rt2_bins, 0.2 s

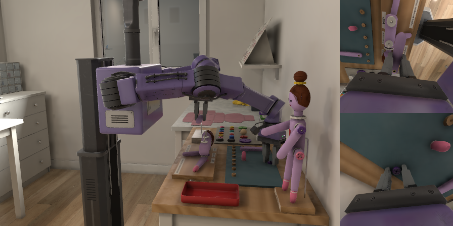R 591 -3 21, 0 0 -100, -77 64 0, 31. L 313 55 173, -5 2 -100, -100 4 6, 22. Base. Camera 451 -1228 438, -20 96 -19, 98 20 -2

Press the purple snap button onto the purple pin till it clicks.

0 128 128 128 128 128 128 171 118 122 117 126 129 77 255 128 128 128
